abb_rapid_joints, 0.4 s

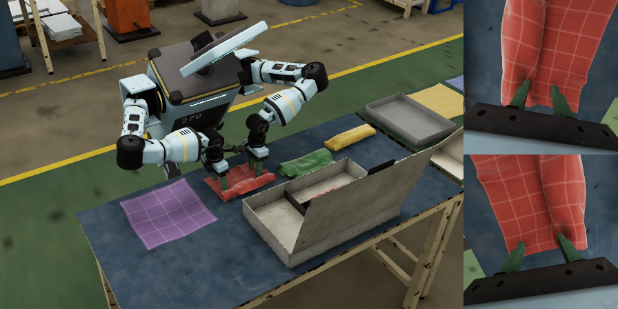R joints 125 33 -100 125 83 -76 2, 406 -86 27, 6 10 -99, 100 0 6, 63. L joints 138 27 -114 122 88 -64 3, 414 74 26, 8 -8 -99, -100 1 -9, 42. Torso joints 341. Base. Camera 1678 -792 1272, -68 41 -61, 52 85 -1
T_ROB_R: MoveAbsJ [124.5,33.3,-100.4,124.6,83.2,-76.0,1.7], vmax, fine, tool0;
T_ROB_R: g_MoveTo 63.4;
T_ROB_L: MoveAbsJ [137.6,26.9,-114.5,122.4,87.7,-63.6,3.3], vmax, fine, tool0;
T_ROB_L: g_MoveTo 42.3;
Set_torso [340.5];
Set_base [0.0,0.0,0.0];

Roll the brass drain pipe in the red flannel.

T_ROB_R: MoveAbsJ [125.3,33.1,-99.4,125.9,84.4,-77.8,10.3], vmax, fine, tool0;
T_ROB_R: g_MoveTo 53.4;
T_ROB_L: MoveAbsJ [139.3,26.7,-114.3,124.1,89.0,-64.4,11.8], vmax, fine, tool0;
Set_torso [342.6];
